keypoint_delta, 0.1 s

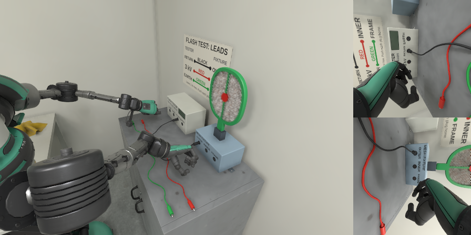R 62 529 449, 59 68 -44, 61 -1 79, 9, tips 18 30 106, 18 65 108, 6 44 74, -10 40 66, -22 39 59. L -141 531 865, -2 69 72, -100 -1 -2, 10, tips 18 -29 107, 17 -65 108, 6 -43 74, -10 -40 66, -21 -39 59. Base. Camera 1507, 0 54 84, 100 0 0

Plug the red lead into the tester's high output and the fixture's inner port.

R508503485480498483481499471t499499500i500500500m500500500r500500499l500500500 L498503508468498491476499503t500500500i500500499m500500500r500500500l500499499 B500500500
